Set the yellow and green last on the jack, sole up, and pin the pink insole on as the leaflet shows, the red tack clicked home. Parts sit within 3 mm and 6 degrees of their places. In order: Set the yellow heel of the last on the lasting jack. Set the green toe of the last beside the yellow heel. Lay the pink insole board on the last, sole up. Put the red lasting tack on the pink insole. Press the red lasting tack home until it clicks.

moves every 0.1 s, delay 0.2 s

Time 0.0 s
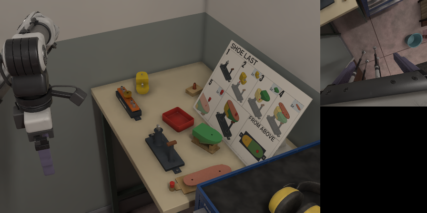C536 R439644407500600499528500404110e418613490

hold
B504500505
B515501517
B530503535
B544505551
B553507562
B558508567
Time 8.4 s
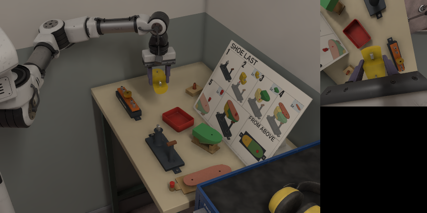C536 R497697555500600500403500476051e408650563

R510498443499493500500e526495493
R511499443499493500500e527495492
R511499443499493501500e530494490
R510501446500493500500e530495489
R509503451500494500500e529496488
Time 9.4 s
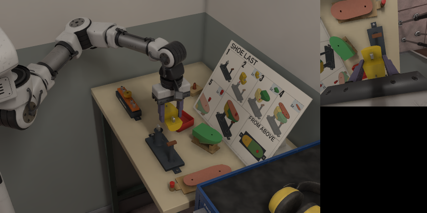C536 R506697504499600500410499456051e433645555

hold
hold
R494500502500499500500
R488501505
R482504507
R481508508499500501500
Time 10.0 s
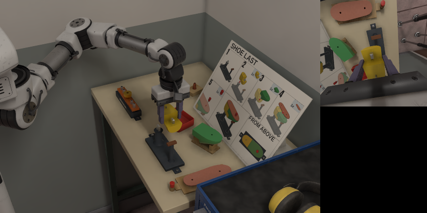C536 R505698504499600500410499456051e433646555

R487510506
R494509503
R499508500e498500501
R500507500
R500508500
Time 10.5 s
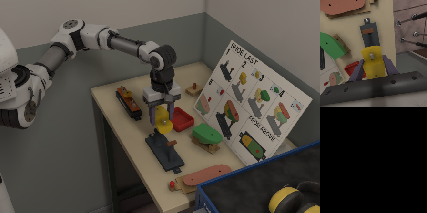C536 R499702506498600498410498456051e426649558

R500511500
R500512500
R500509500
R500505500
hold
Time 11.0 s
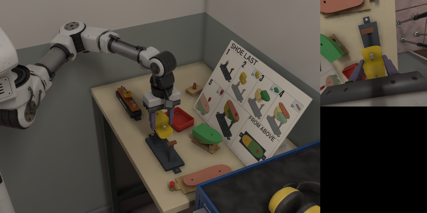C536 R499707506498600498411497455051e426650558

hold
hold
hold
R500502500500500500517
hold
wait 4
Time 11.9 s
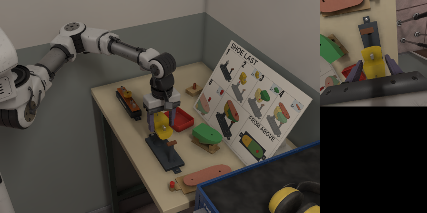C536 R499708506498600499410498455064e426651559

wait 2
R500494500
R500486500500500500514
R504477500500499500500
R510472499500497499500e507483494
R522475497501494500500
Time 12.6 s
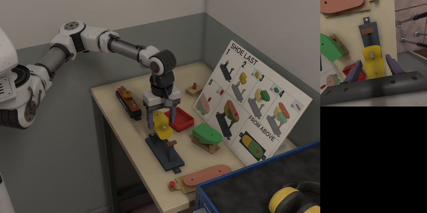C536 R499705506498600499411498455068e426650558

R533482496501492500500
R543497498501490500500
R548510502501489499500
R549521504501489499500e534509482
R547527506501490499500e531511482
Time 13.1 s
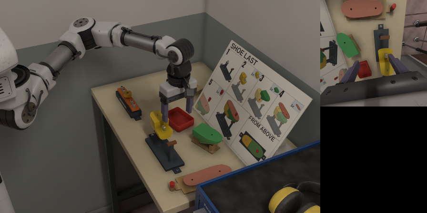C536 R514696505498600500417498444082e436645553

R542529506501491499500e528514483
R536528506501492499500e523514485
R526521505500494499500
R516514503
R507507502500499499500
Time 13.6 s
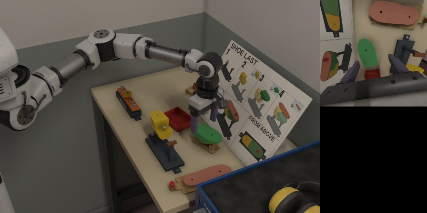C536 R535709508499600501427500431082e452650543

hold
hold
R500500500
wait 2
R501506501500499501489
R501514501
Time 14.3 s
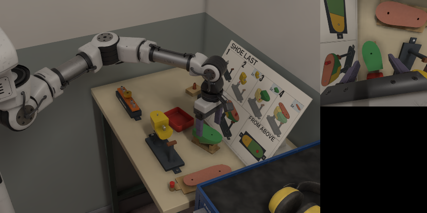C536 R538712509499600501428500430082e455653542

R501521501501499501500
R500523500501500501500
R500520500
R500514500
hold
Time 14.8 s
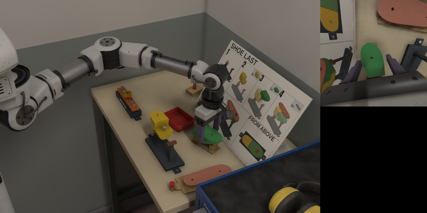C536 R538719509498600501429499429071e456657541

hold
R500500500
R500500500500500500473
hold
hold
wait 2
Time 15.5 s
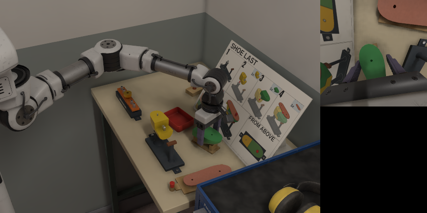C536 R538723509498600501429499430071e456659541

hold
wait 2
R500494500500500500504e501494499
R500486499e500489499
R497476497e498484500
R492468494500502500500
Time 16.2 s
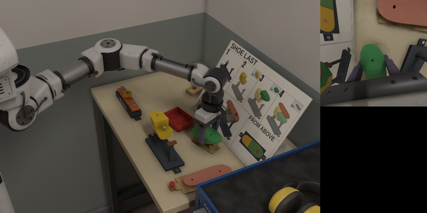C536 R538721509498600501429499430057e456658541

R481463486500505500500
R471462478499508499500
R463467474499511499500e480482512
R458473474498514499500e478484513
R456480478498515499500e476488514
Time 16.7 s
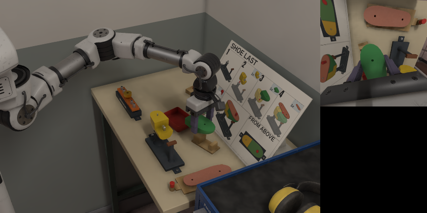C536 R530705502499600501424500435057e452650543

R457486484498515500500
R466493491499511500500
R478497496499507500500
R489499499
hold
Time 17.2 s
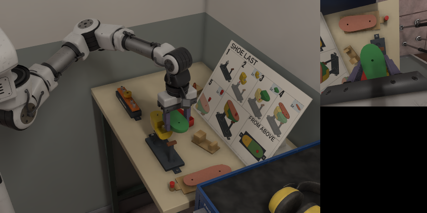C536 R511697494501600499411500454057e440645550

hold
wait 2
R495501500500501501500
R490503499
R490507499
R494510500
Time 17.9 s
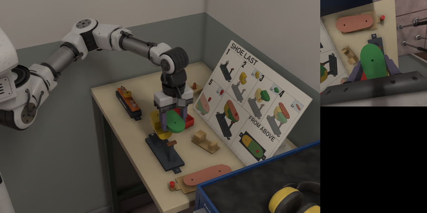C536 R508697494500600498410499456057e438645552

R497511500499500501500
R499510501
R500512501e499502501
R500515501
R499514501
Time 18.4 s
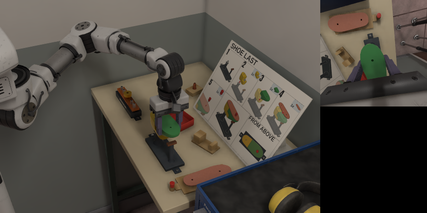C536 R505701494499600497410498457057e437648553

R499510501
R500505500
hold
hold
hold
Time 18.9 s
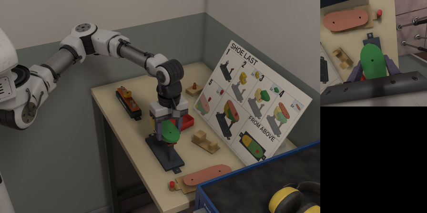C536 R504707494499600498410498457057e437650554

hold
R500503500500500500517
hold
hold
hold
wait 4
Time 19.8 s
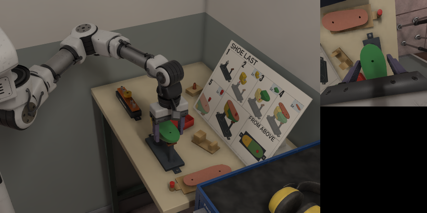C536 R504708494499600498410498457074e437650554

R500494500
R500487500500499500500
R502481497500495500500
R505479493500490500504
R510481486501481500500e513483489
R515486480501473500500e519483485
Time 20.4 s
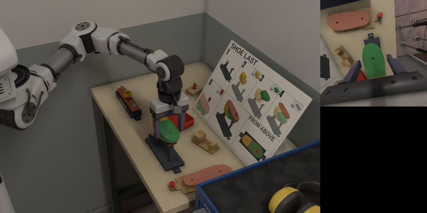C536 R505702493499600497412498453074e437648553

R518494477500468500500e522487483
R520502477500467500500e523491482
R523512479500466500500e525497481
R526519481500466500500e525501481
R527526483500466500500
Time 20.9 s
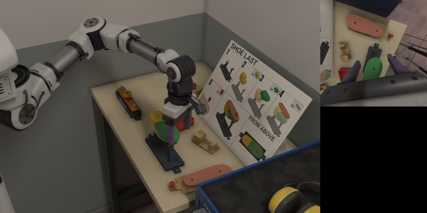C536 R513698483500600498446499416078e446641546

R527530484500466500500
R526531485500466500500
R525531486501467500500e522510480
R523528488501470500500
R519524490500474499500
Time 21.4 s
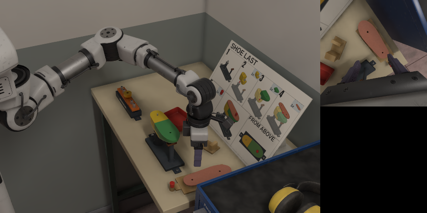C536 R527712475500600499504499400078e459645536

R514517493500482499500
R509511497500489500500
R504505498500495500500
hold
R500500500
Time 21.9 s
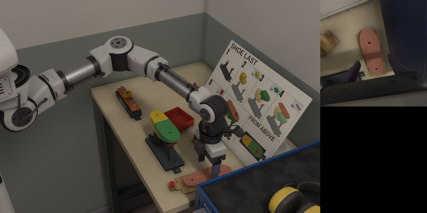C536 R534722471500600500537500407078e467650528

hold
hold
hold
R501504501500500500491
R502509502
R503514502
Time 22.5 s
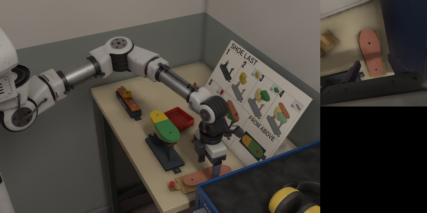C536 R535722471500600500538500407078e467651528

R503516501500501501500e502506498
R502514501
R500509500
R500505500
hold
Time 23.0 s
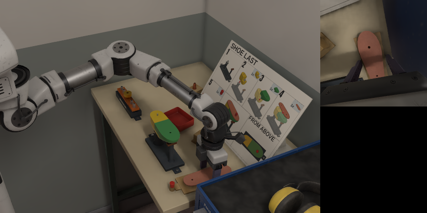C536 R536729471499600500537500407069e468654527

hold
R500500500500500500483
hold
hold
hold
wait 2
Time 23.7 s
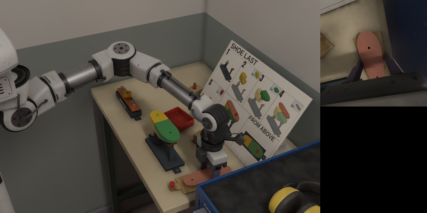C536 R536730471499600500537500407056e468654527

R500500500500500500496
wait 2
R500494500
R499487500500502500500
R498476499500506500500
R495467497500512500500e495482502
R492456496500520500500e494477502
R488449496500526500500e491476504
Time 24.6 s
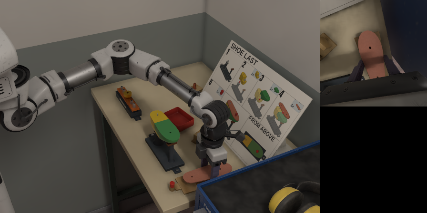C536 R535725471499600500534500406056e467652528

R482449501500530500500e487478509
R476453507500533501500e482480514
R470461515499534501500e476483520
R465472522500534501500
R461484529500534501500
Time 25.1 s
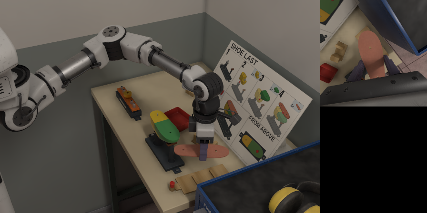C536 R528701471499600500488500401056e461641531

R459493532500534501500
R459500533500534502500e461508532
R459504533500533502500e460509529
R464506529500529501500e463512525
R471506525500524501500e469511519
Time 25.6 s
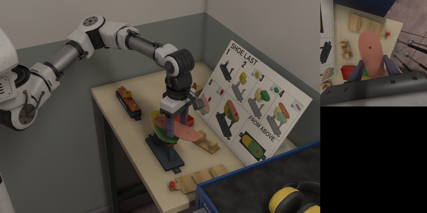C536 R509692485499600500433499425056e444640547

R480504518500517501500
R488502511500510501500
R495501504500505500500
hold
hold
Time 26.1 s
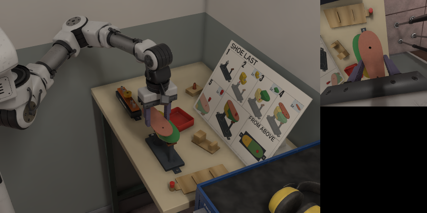C536 R495694496498600500411498455056e430645556

R500500500
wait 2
R504500502
R509501504
R515505507
R517509508
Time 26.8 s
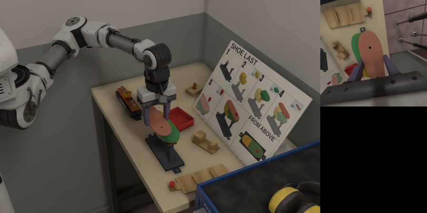C536 R495694497498600500410498457056e430645556

R513511506501499500500
R506510503
R501508501
R500506500e498500501
R500506500
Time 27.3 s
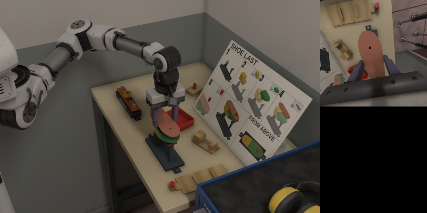C536 R502699500497600501410498456056e433648555

R500505500
R500503500
hold
hold
hold
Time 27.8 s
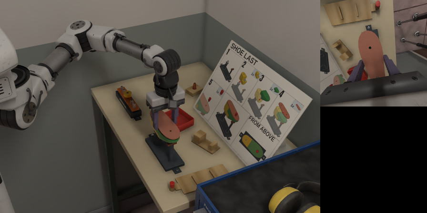C536 R502701500498600501410499456056e433648555

hold
R500503500500500500517
hold
hold
hold
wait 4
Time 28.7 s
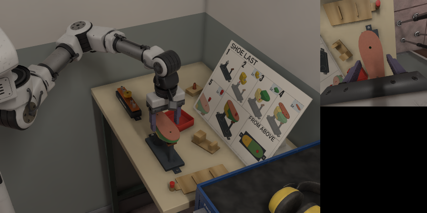C536 R502701500498600501410499456073e433648555

hold
R500494500
R500487498500500500465
R501483488500499500500
R503484476500498500500
R505489461500497500500e524488485
R506496450499496500500e531490480
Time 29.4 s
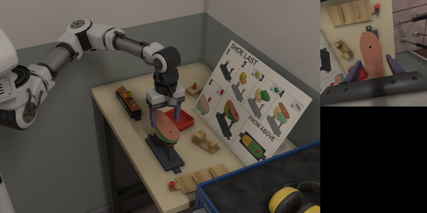C536 R502697498498600501410499456063e434647554

R506506446499495500500e534494477
R505516448500494499500
R504529454500494499500
R502539461499493499500
R501543469499492499500e522516484
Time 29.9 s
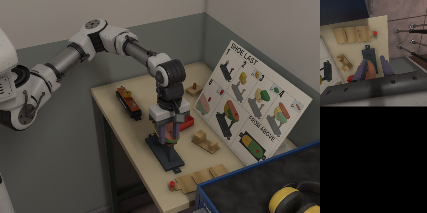C536 R504696477498600501414499450038e449643544

R501541476499492499500
R501531484500494499500
R501520490500495499500
R500509496
R500503499
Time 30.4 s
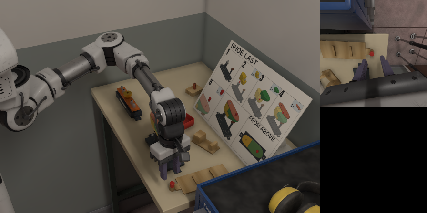C536 R505717459499600500421500438038e460651536

hold
R500500500
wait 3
R502505501499500501491
R504511502
R505517502
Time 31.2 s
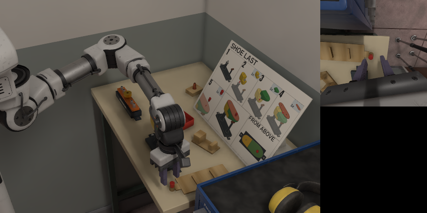C536 R505719458500600500423500436038e461652536

R504519501
R502516501e501506500
R500511500e500504501
R500505500499500500500e500502500
hold
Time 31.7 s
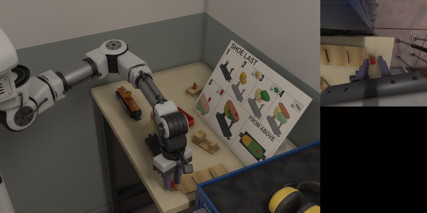C536 R507726459499600500423499437029e461657536

hold
R500499500500500500471
hold
hold
hold
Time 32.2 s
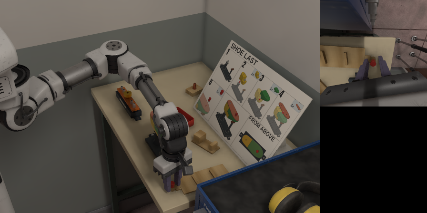C536 R507728459499600499423498437029e461657536

hold
hold
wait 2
R500496500
R500491500
R500486500
